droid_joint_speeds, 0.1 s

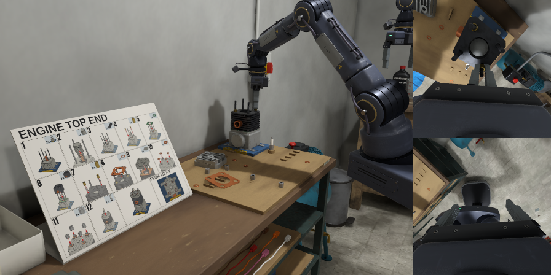R joints -14 5 20 99 -18 88 36, 340 -125 1210, 0 0 -100, 0 -100 0, 110. L joints 7 35 -8 71 -16 70 58, 544 363 1044, 0 0 -100, 92 -40 0, 11. Torso joints 576. Base. Camera -724 959 1298, 92 -28 -27, -29 -96 0

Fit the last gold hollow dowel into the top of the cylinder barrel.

[0.00, 0.00, 0.00, 0.00, 0.00, 0.00, 0.00, 0.00, 0.02, 0.04, -0.01, 0.04, 0.00, -0.08, 0.00, 1.00, 0.000, 0.000, 0.000, 0.00]
